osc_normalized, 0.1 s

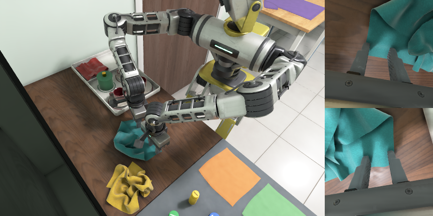R 433 -159 16, 0 0 -100, -45 -89 0, 31. L 480 -23 17, -1 0 -100, -22 -98 0, 32. Base. Camera 813 236 750, -53 -38 -76, -63 78 5

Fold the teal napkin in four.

[0.000, 0.000, -0.009, 0.000, 0.000, 0.000, 0.44, 0.000, 0.001, -0.009, 0.000, 0.000, 0.000, 0.41, 0.000, 0.000, 0.000]
